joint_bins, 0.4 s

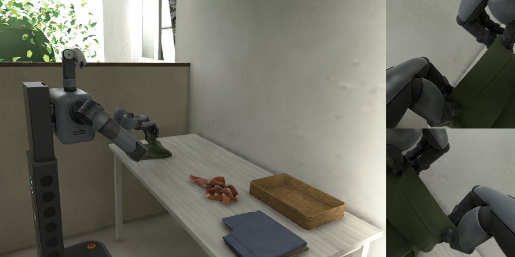R joints 41 23 -69 106 -21 -83 70, 562 56 959, 52 -12 -84, 85 19 50, 0, tips 16 33 123, 24 49 125, 6 47 124, -13 47 121. L joints 20 73 -47 120 -8 -28 68, 588 186 962, 53 -7 -85, -74 45 -50, 1, tips 17 -31 123, 24 -49 124, 6 -48 125, -13 -47 121. Torso joints 663. Base. Camera -344 -1658 1548, 56 79 -27, 82 -57 4

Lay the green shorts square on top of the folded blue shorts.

128 128 128 128 128 128 128 0 128 128 128 128 128 128 128 128 128 128 128 128 128 128 128 128 128 128 128 0 128 128 128 128 128 128 128 128 128 128 128 128 128 105 128 128
